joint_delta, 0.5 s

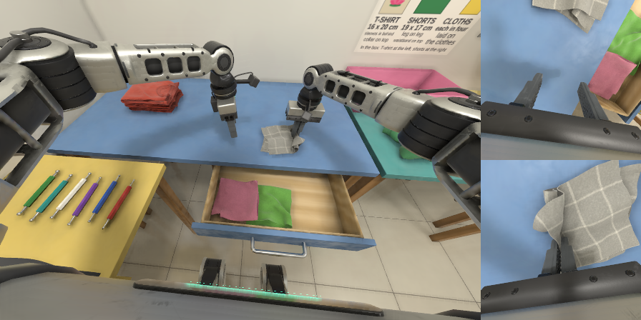R joints 79 18 -87 48 85 -82 -149, 586 -162 809, -2 3 -100, 1 100 3, 4. L joints 91 21 -99 74 97 -75 -29, 530 67 871, 2 -14 -99, -99 -17 0, 60. Torso joints 361. Base. Head 5 52. Camera 115 7 1227, 61 5 -79, 9 -100 0

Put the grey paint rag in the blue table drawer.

R492649509587508506540499 L500500500501500500500500 B500500500
